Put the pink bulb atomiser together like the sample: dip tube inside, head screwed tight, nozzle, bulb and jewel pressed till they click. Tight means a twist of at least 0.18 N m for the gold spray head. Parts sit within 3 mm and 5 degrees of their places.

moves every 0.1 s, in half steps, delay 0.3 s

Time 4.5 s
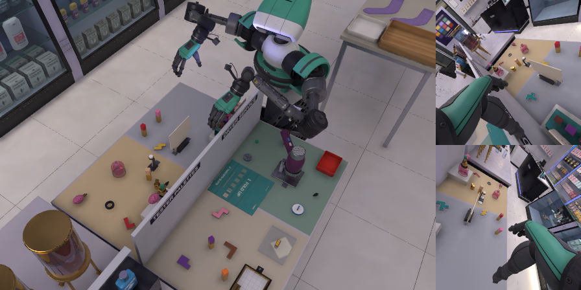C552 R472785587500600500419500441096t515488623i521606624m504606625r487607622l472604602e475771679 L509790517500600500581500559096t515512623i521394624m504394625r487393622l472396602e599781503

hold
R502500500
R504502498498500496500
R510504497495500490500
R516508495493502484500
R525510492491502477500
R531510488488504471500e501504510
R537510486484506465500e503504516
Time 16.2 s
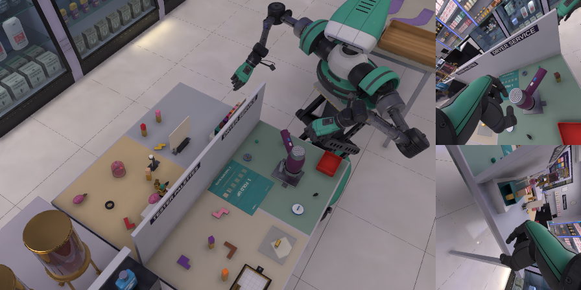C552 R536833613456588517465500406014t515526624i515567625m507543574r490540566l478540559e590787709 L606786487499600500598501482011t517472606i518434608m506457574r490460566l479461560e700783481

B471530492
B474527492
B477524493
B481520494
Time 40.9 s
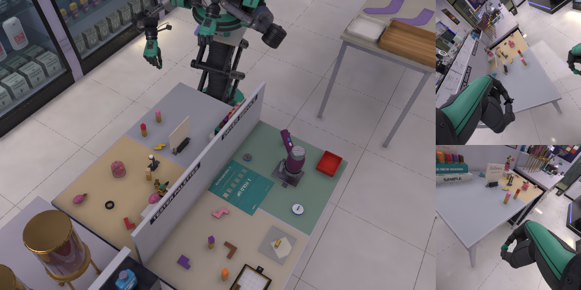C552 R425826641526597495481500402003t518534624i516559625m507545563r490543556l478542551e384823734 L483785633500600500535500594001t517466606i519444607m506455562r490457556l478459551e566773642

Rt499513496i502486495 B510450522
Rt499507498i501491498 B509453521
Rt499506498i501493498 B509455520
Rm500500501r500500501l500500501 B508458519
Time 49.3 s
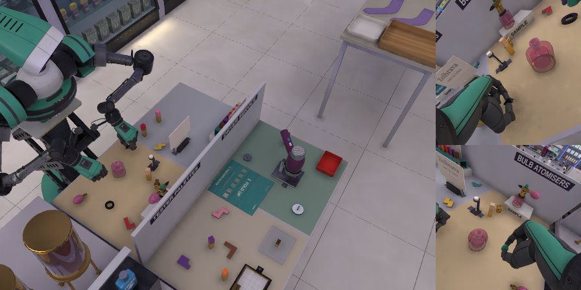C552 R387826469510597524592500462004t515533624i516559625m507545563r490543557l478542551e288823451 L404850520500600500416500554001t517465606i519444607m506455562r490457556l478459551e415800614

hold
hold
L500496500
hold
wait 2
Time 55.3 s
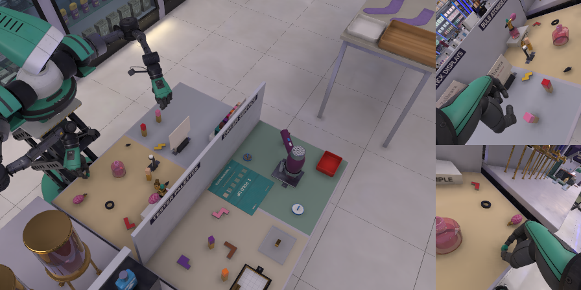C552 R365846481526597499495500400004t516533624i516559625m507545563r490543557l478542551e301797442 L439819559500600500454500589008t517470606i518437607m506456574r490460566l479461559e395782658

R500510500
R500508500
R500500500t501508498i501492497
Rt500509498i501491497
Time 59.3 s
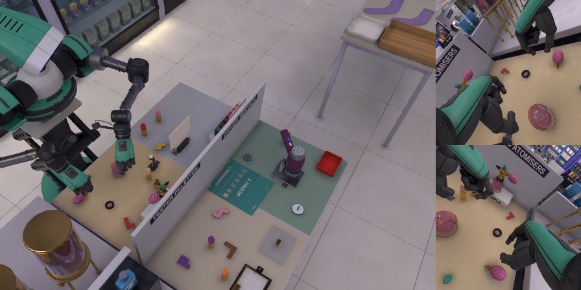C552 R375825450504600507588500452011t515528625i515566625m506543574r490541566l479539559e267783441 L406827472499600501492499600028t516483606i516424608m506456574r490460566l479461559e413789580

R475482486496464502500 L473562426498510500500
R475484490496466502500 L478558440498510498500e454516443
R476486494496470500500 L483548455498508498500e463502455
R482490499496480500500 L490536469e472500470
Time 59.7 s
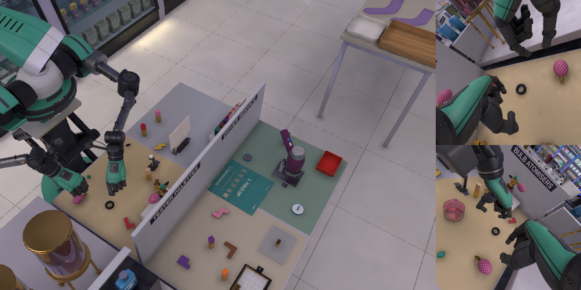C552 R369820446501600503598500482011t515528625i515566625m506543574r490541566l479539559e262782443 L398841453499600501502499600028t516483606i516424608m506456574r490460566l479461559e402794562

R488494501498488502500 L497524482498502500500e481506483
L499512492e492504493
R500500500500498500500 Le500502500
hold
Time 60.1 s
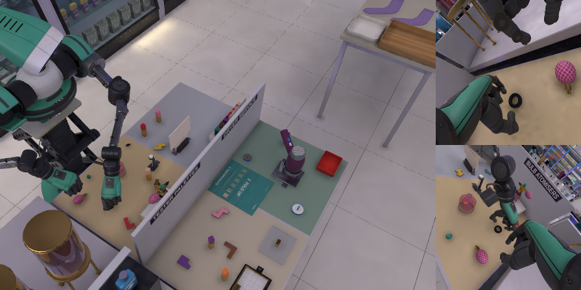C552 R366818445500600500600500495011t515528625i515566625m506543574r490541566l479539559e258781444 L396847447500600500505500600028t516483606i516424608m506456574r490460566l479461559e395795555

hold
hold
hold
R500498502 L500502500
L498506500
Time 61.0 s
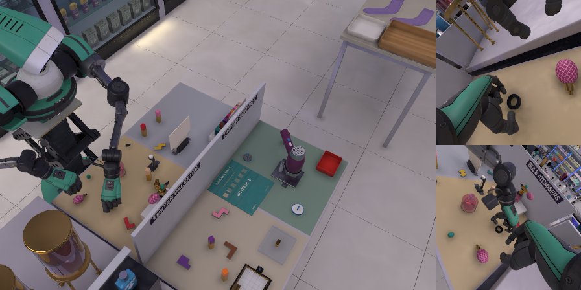C552 R366818445500600500600500496011t515528625i515566625m506543574r490541566l479539559e258782444 L396849446500600500505500600028t516483606i516424608m506456574r490460566l479461559e395795554

L494508500
L496510500
L500512500
L500512500
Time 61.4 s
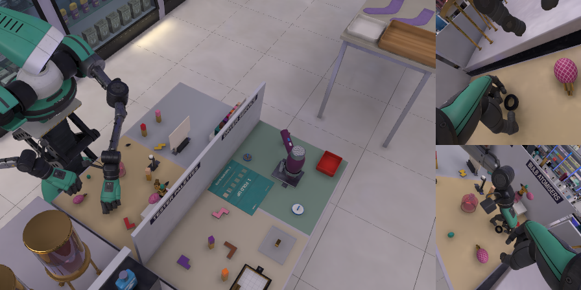C552 R366818445500600500600500496011t515528625i515566625m506543574r490541566l479539559e258782444 L395851446500600500505500600028t516483606i516424608m506456574r490460566l479461559e394796554

L500510502
L500498502
hold
Li500499500
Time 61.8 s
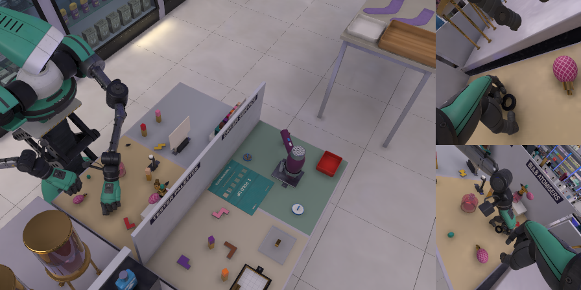C552 R366818445500600500600500496011t515528625i515566625m506543574r490541566l479539559e258782444 L394853446500600500505500600027t516482606i516424607m506456574r490460566l479461559e394798554

hold
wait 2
L500500500t500497500i500503500
L502502500t501495500i501505500
hold
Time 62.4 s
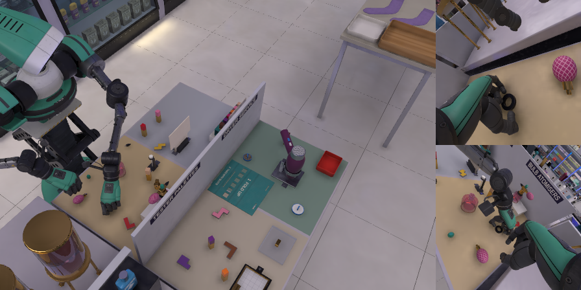C552 R366818445500600500600500496011t515528625i515566625m506543574r490541566l479539559e258782444 L395853446500600500505500600028t516483606i516423607m506456574r490460566l479461559e394797554

Li501505501
Lt500498500i500504501
Lt499503500i499500500
Lt500500499i500501499m500500499r500500499
L502504500t500497499i501503499m500500497r500500497l500500498
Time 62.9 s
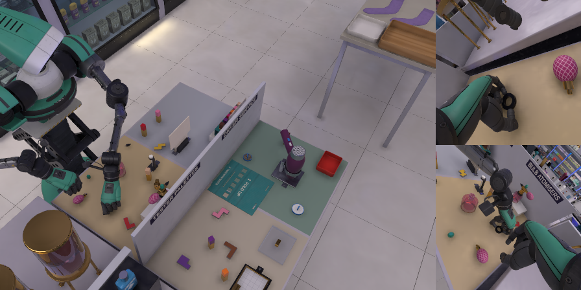C552 R366818445500600500600500496011t515528625i515566625m506543574r490541566l479539559e258782444 L395853446500600500505500600021t517478607i517429608m506456574r490460566l479461559e394798554

Lt501494498i501507498l501500497
Lt500495499m500500497r500500497
Lt500494499m500500497r500500497l501499498
L500496500i501506499m500500497r500500497l501499498
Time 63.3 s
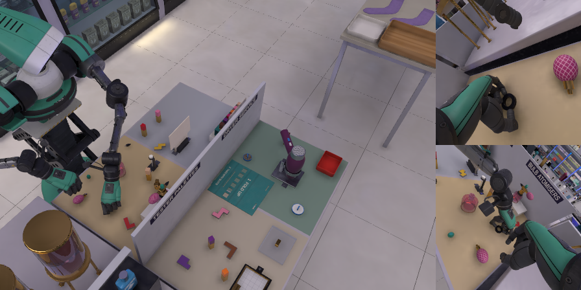C552 R366818445500600500600500496011t515528625i515566625m506543574r490541566l479539559e258782444 L395853446500600500505500600020t517478606i517430606m506456571r490460563l479461556e394798554

L500480504500494500500m500500497r500500497l500500498
L499462510500488500500m500500497r500500497l500500498
L502446534500480500500
L504440558500472500500m500500497r500499498l500499498
L507442575500472500500
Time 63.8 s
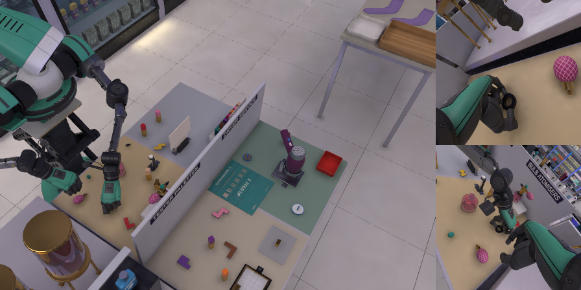C552 R366819445500600500600500496011t515528625i515566625m506543574r490541566l479539559e258782444 L395850446500600500502500600019t516477606i517430607m506456567r490460560l479460554e396796555

L507446583500474500500e551466573
L506452587500474500500m500499498r499499499l500499499e545466575
L506460591502474502500e537472575
L508470593502474502500
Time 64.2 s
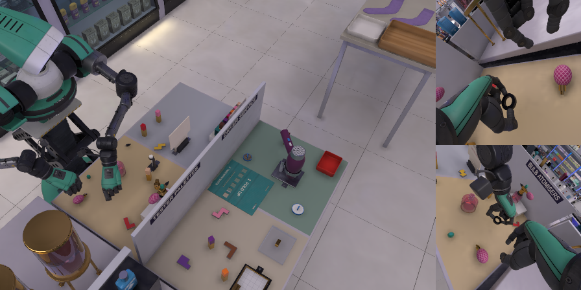C552 R366818445500600500600500496011t515528625i515566625m506543574r490541566l479539559e258782444 L396837462500600499481501598019t516477607i517430607m506456564r490459558l479459552e408789570

L508478589502474500500r500499499
L506492569502478500500
L503502544502484500500
L501504522
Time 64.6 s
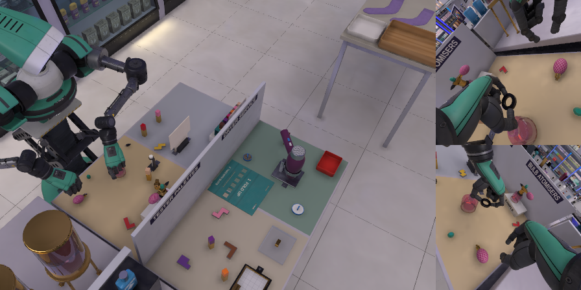C552 R366818445500600501600500496011t515528625i515566625m506543574r490541566l479539559e258782444 L398831479500600499464501593020t516477607i517430607m506455563r490458557l478458551e415784586

hold
L500500500
hold
L500500500502500502500
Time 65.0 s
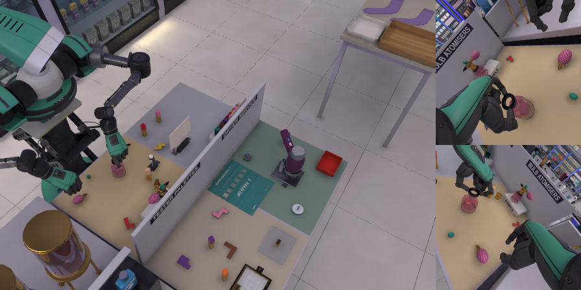C552 R366818445500600500600500496011t515528625i515566625m506543574r490541566l479539559e258782444 L398830487500600499455501589020t516477607i517430607m506455563r490458556l478458551e416785591

L500504502500500504500
L500508502500500506500
L500510502500500506500
L498510502
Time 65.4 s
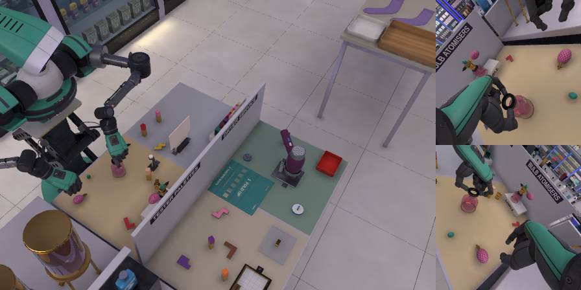C552 R366818445500600500600500496011t515528625i515566625m506543574r490541566l479539559e258782444 L398831487499600500455500589020t516477607i517430607m506455563r490458556l478458551e416785591

L498512500
L498512500
L500510500
L500510500
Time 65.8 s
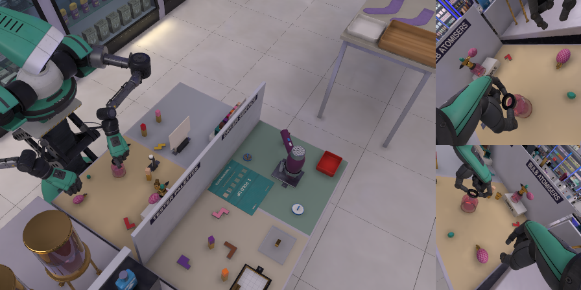C552 R366818445500600500600500496011t515528625i515566625m506543574r490541566l479539559e258782444 L398833488496600500455498589020t516477607i517430607m506455563r490458556l478458551e416787591

L500510502
L500512502
L500512500
L500510500
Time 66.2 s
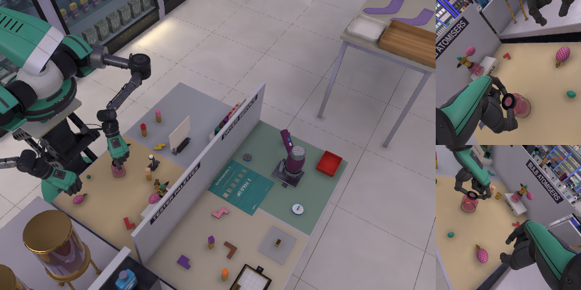C552 R366818445500600500600500496011t515528625i515566625m506543574r490541566l479539559e258782444 L398835487496600500455498589020t516477607i517430607m506455563r490458556l478458551e416788592

L500510500
L500508500e500498500
L500504500e500494500
L500500500e500504500
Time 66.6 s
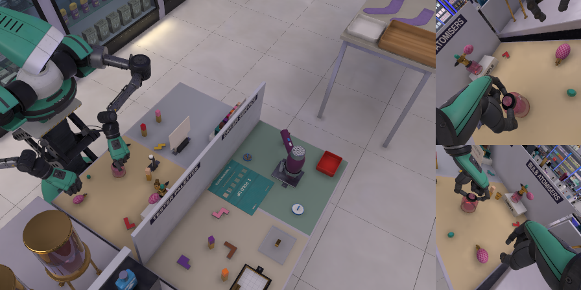C552 R366818445500600500600500496011t515528625i515566625m506543574r490541566l479539559e258782444 L398838488496600500455498589020t516477607i517430607m506455563r490458556l478458551e416789592

hold
hold
hold
hold
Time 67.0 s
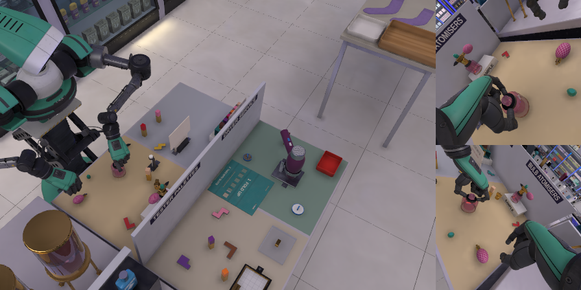C552 R366818445500600500600500496011t515528625i515566625m506543574r490541566l479539559e258782444 L398839487496600500455499589020t516477607i517430607m506455563r490458556l478458551e416789592

hold
Lt501497499i500504499
Lt500499500i500501500
Lt500501500i500499500
Lt499502500i500498500
Lt499503500i500498500
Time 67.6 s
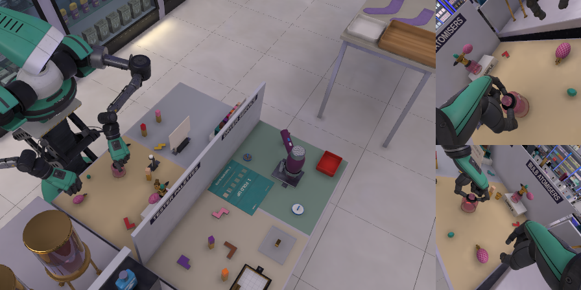C552 R366818445500600500600500496011t515528625i515566625m506543574r490541566l479539559e258782444 L398839487496600500455499589020t517477607i517430607m506455563r490458556l478458551e416789592

Lt499503500i500497500
Lt499504500i499495500m500501503r500501502l500501501
Lt498503500i499494500m500501507r500503503l500502504
Lt500501500i499495501m500502507r500501506l500501503
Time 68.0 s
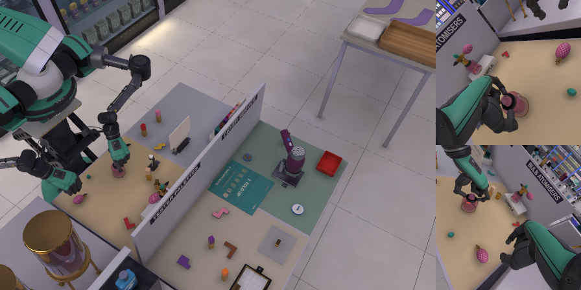C552 R366818445500600500600500496011t515528625i515566625m506543574r490541566l479539559e258782444 L398839487496600500455499589024t516480607i517428607m506455563r490458556l478458551e416789592

Lm500501507r500501504l501501505
Li500501501m500500503r500500503l501501504
Li500502500m500500503r500500502l501501504
L498492500m500499504r500500502l500500502
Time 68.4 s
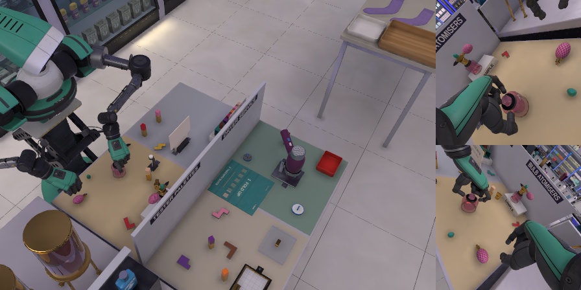C552 R366818445500600500600500496011t515528625i515566625m506543574r490541566l479539559e258782444 L398839487496600500455499589028t515483607i516422608m506457569r490460562l478460555e416789592

L498470500r500500502
L500454500500496500500m500499504r500500502l500500501
L502460502498482500500m500500501
L506472502498470498500
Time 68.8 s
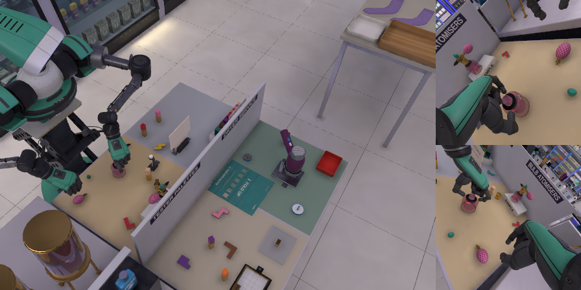C552 R366818445500600500600500496011t515528625i515566625m506543574r490541566l479539559e258782444 L398836487496600500455499589028t516483607i516423608m506457574r490460564l479461559e416788592

L512480503500466498500m500500499r500500501
L518484503502464500500
L524486506502462500500e497484486
L528486508500464498500
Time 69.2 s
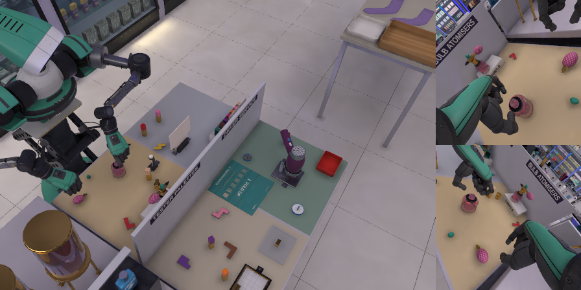C552 R366818445500600500600500496011t515528625i515566625m506543574r490541566l479539559e258782444 L399829488497600498439500579028t516483607i516423608m506456575r490460566l479461560e416785589

L529486510500464498500
L533488510502464498500
L538490508502464498500
L540492509500462500500
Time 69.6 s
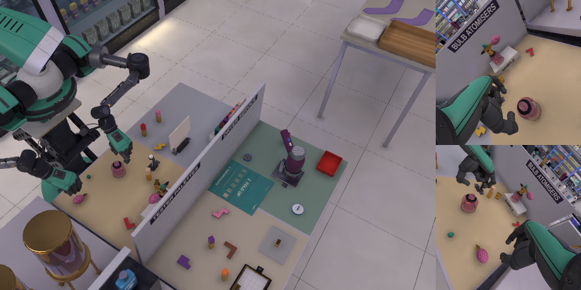C552 R366818445500600500600500496011t515528625i515566625m506543574r490541566l479539559e258782444 L405826489498600498422499562028t516483607i516423608m506456575r490460566l479461560e415783587

L541494511500462500500
L541496511502464498500e497490490
L543498511502464498500
L543502511502464500500
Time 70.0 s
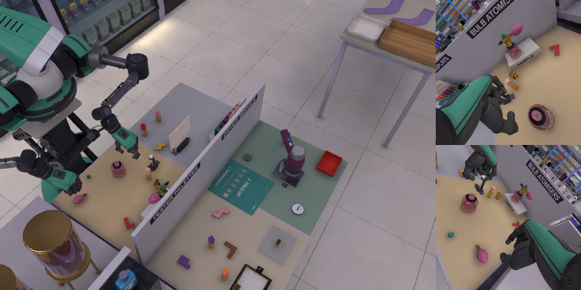C552 R366818445500600500600500496011t515528625i515566625m506543574r490541566l479539559e258782444 L413825491498600498407499537028t516483607i516423608m506456575r490460566l479461560e414782584

L541506511500464500500
L539508511500464498500
L537510510502462498500
L534512508502464500500
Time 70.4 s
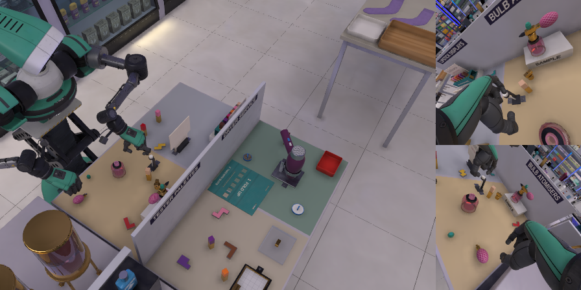C552 R366818445500600500600500496011t515528625i515566625m506543574r490541566l479539559e258782444 L424825494499600499400499507028t516483607i516423608m506456575r490460566l479461560e413781581

L530514508500468500500
L524514508500472498500
L516512505502480498500
L506508502502490500500e495496490
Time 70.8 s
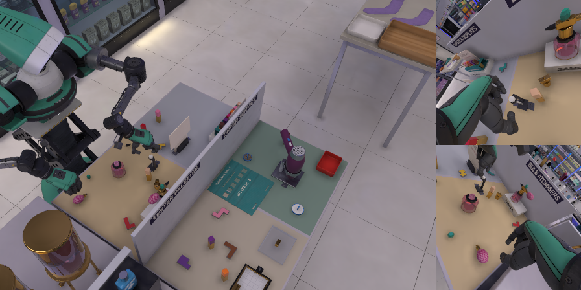C552 R366818445500600500600500496011t515528625i515566625m506543574r490541566l479539559e258782444 L430827495499600499401499483028t516483607i516423608m506456575r490460566l479461560e412783577

L502502500500496500500
hold
hold
hold
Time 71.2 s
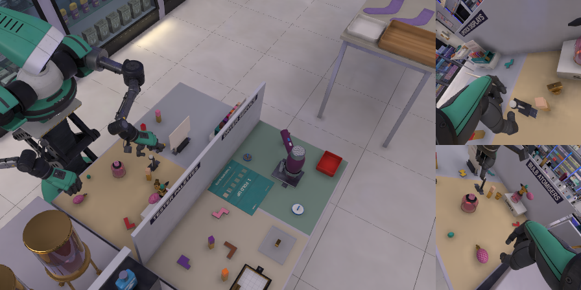C552 R366818445500600500600500496011t515528625i515566625m506543574r490541566l479539559e258781444 L434829496500600500404500470028t516483607i516423608m506456575r490460566l479461560e411783575

L498500502t501496500i500504500
L494500504t501494500i501505500
Li501505500
Li501505500
Li500505500
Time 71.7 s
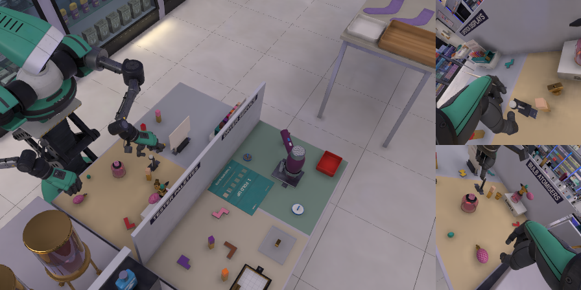C552 R366818445500600500600500496011t515528625i515566625m506543574r490541566l479539559e258781444 L433829497500600500404500471023t516480607i516427608m506456575r490460566l479461560e411783575

Li500504500
Lt500502499
L500498500t501498499i501504499m500500498r500499498l500500498
Lt500498500i500501500m499500500r500499500l501500500
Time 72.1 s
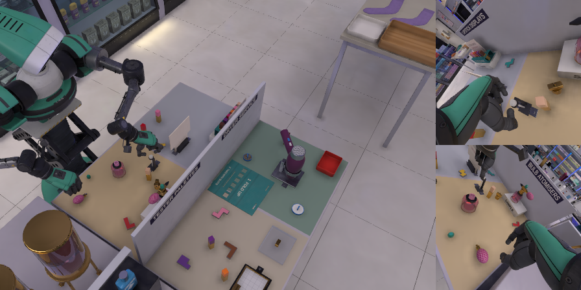C552 R366818445500600500600500496011t515528625i515566625m506543574r490541566l479539559e258781444 L433829497500600500404500471017t517477607i517432608m506456575r490460566l479461560e411783575

Lt501496500
L500500500t500499500i500501500
Lt500498500i500499500r500501500
Lm501500500
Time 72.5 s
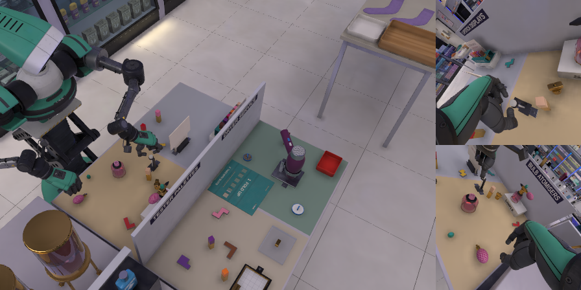C552 R366818445500600500600500496011t515528625i515566625m506543574r490541566l479539559e258781444 L433829497500600500404500471013t517474606i518435608m506456574r490459566l479461560e411783575

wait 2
L500516500
L500532500
L500524502
hold
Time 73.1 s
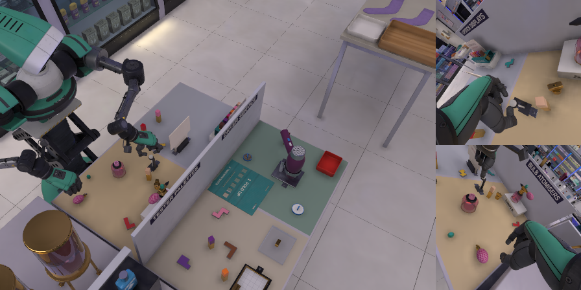C552 R366818445500600500600500496011t515528625i515566625m506543574r490541566l479539559e258781444 L433831496500600500404500471013t517473606i518433608m507456574r490460566l479461560e411784575

hold
L500500500
Lt500497500i500503500
Lt500495500i500505500
L500500500
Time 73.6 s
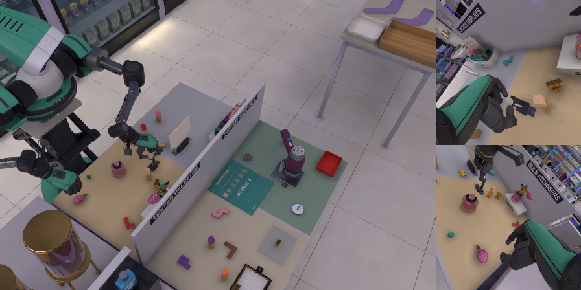C552 R366818445500600500600500496011t515528625i515566625m506543574r490541566l479539559e258781444 L433834497500600500404500471013t517473606i518434608m507456574r490460566l479461560e411785575

Li501505500
Li501505500
Lt500501500i500501500
Lt501500499i500502499m500500499l500500499
Lt501496497i501504497m500500497r500500497l500500498
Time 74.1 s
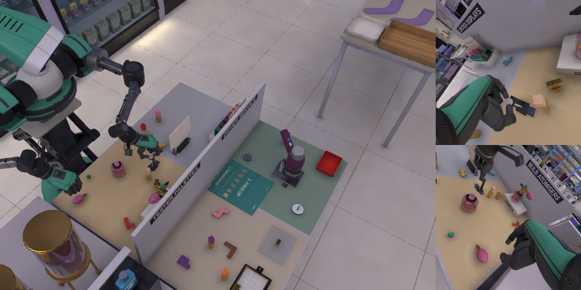C552 R366818445500600500600500496011t515528625i515566625m506543574r490541566l479539559e258781444 L433834497500600500404500471005t517468607i518439608m507456574r490460566l479461560e411785575

Lt501494497i501506496l500500497
Lm500500497r500500497
Lt500494498i501508497m500500497r500500497l501500497
Lm500500497r500500497
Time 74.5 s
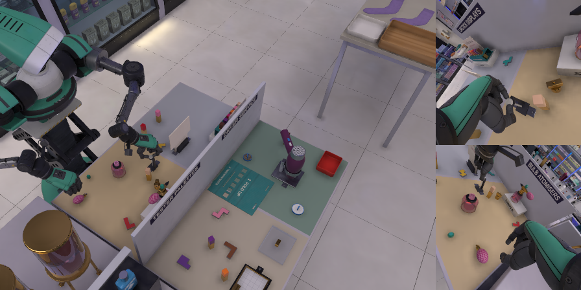C552 R366818445500600500600500496011t515528625i515566625m506543574r490541566l479539559e258781444 L433834497500600500404500471004t518467605i518440607m507456572r490460564l479461558e411785575

Lm500500497r500500497l501499498
Lm500500497r500500497l500500498
hold
Lm500500497r500499498l500500498
